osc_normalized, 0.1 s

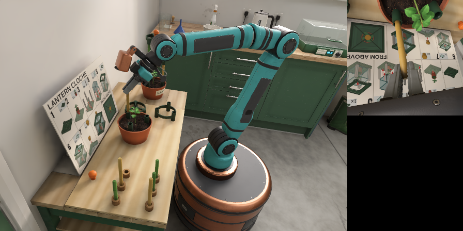R 547 248 226, 57 29 -77, -46 89 0, 10. Camera 282 994 675, 7 -81 -58, -98 -15 10

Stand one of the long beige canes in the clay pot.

[0.000, 0.000, 0.000, 0.000, 0.000, 0.000, 1.00]
